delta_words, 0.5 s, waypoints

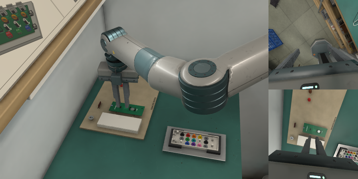R -74 710 750, 2 100 1, 99 -2 -16, 20. L 592 461 161, 0 100 0, -76 0 65, 128. Base. Camera 785, -3 65 76, 100 5 0

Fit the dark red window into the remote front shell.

R left 93 down 15 away 56 cw 6 tipleft 1 L right 0 B500500500
